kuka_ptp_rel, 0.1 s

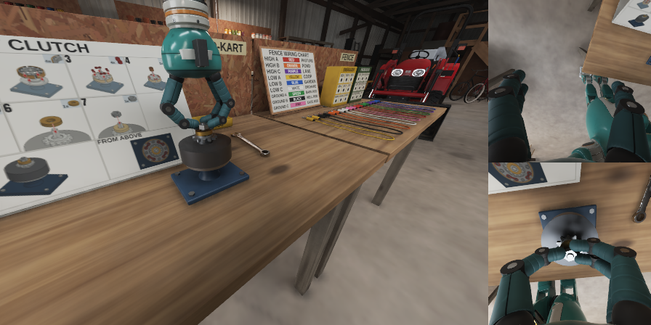R joints 86 70 -71 110 93 -86 162, 439 -228 116, 0 -1 -100, -22 -97 1, 8, tips 0 -14 129, 12 8 129, -12 14 131. L joints 131 79 -88 76 -64 115 -62, 444 356 427, 0 0 -100, 0 -100 0, 126, tips 0 75 145, 12 -74 147, -12 -74 147. Torso joints 475. Base. Head -46 30. Camera 171 -65 213, 60 -62 -50, -72 -70 0

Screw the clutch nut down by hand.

R: PTP_REL {A1 -0.03, A2 -0.03, A3 0.07, A4 0.02, A5 -0.03, A6 -0.03, A7 -1.39}
R: GRIP(7.2)
R: SET_thumb({thumb_x 0.0, thumb_y -1.5, thumb_z 0.5})
R: SET_index({index_x 0.0, index_y 1.1, index_z 0.3})
R: SET_middle({middle_x 0.0, middle_y 2.5, middle_z 1.0})
